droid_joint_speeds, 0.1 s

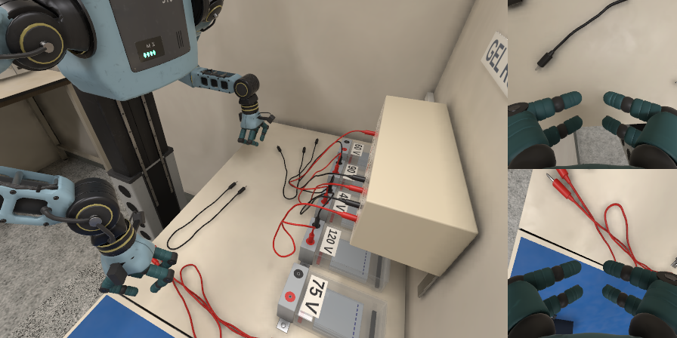R joints -20 94 -31 131 44 -47 29, 281 -345 86, 15 0 -99, 84 52 13, 24, tips 19 -20 109, 19 20 109, -19 20 109, -19 -20 109. L joints -47 4 2 136 5 -82 88, 223 243 58, 14 -1 -99, -6 -100 0, 24, tips 19 20 109, 19 -20 109, -19 -20 109, -19 20 109. Torso joints 884. Base. Camera 583 -467 580, -36 69 -63, 89 45 -2

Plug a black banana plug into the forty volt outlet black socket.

[-0.02, 0.09, -0.04, -0.05, 0.03, 0.16, 0.01, 0.79, 0.000, 0.000, 0.000, 0.000, 0.000, 0.000, 0.000, 0.000, 0.000, 0.000, 0.000, 0.000, -0.02, -0.03, -0.08, 0.04, -0.11, -0.01, 0.04, 0.79, 0.000, 0.000, 0.000, 0.000, 0.000, 0.000, 0.000, 0.000, 0.000, 0.000, 0.000, 0.000, 0.000, 0.001, 0.004, 0.01]
